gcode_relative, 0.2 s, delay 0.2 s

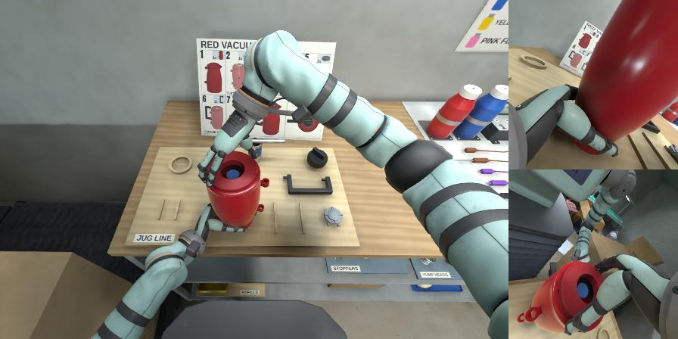R 383 44 1067, -3 3 -100, -63 78 4, 81, tips 13 -16 100, 17 94 102, 3 94 103. L 379 46 890, 29 -93 -24, -95 -30 0, 81, tips 12 8 104, 18 -91 102, 3 -86 106. Base. Head 0 48. Camera 108 1 1419, 61 0 -79, 0 -100 0

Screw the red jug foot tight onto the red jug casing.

T1 G91 G1 X0.0 Y0.0 Z0.0 A0.0 B0.0 C0.0 S76.9
T1 M100 (thumb) 0.0 9.1 2.0
T1 M100 (index) -0.6 -6.7 0.8
T1 M100 (middle) 0.0 -0.9 0.0
T2 G91 G1 X0.0 Y0.0 Z0.0 A0.0 B0.0 C0.0 S68.6
